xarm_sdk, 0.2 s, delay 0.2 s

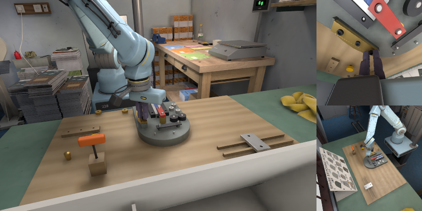R 527 96 77, 0 0 -100, 62 79 0, 8. Camera 1021 46 349, -88 19 -44, 23 97 -4
arm.set_servo_cartesian([527.5, 95.6, 77.3, -179.8, -0.1, 142.0])
arm.set_gripper_position(99)

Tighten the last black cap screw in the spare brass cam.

arm.set_servo_cartesian([526.3, 99.0, 76.8, -179.9, -0.2, 91.7])
arm.set_gripper_position(0)
